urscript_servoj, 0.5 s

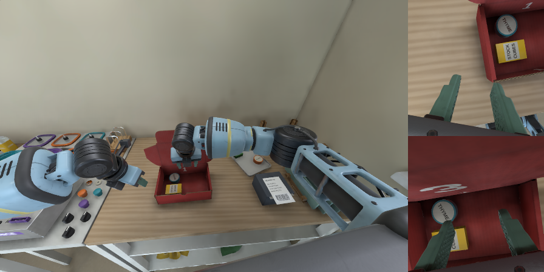R joints 90 14 -90 87 65 -83 77, 511 -22 982, 28 -1 -96, -4 -100 0, 58. L joints 82 47 -76 121 66 -82 44, 435 160 1019, 30 -16 -94, -47 -88 0, 40. Torso joints 511. Base. Camera 106 -17 1449, 78 -15 -61, -19 -98 0
servoj([1.5659, 0.2524, -1.5656, 1.5267, 1.1366, -1.4545, 1.3376]) # right
rq_move(121) # right
servoj([1.4242, 0.8168, -1.3327, 2.1080, 1.1570, -1.4380, 0.7690]) # left
rq_move(163) # left
set_torso([0.511])
set_base([0.000, 0.000, 0.0000])

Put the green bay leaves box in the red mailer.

servoj([1.5665, 0.7110, -1.5783, 1.8882, 1.1622, -1.3784, 1.1417]) # right
rq_move(114) # right
servoj([1.4255, 0.8162, -1.3325, 2.1083, 1.1571, -1.4395, 0.7697]) # left
set_base([0.000, 0.000, 0.0002])
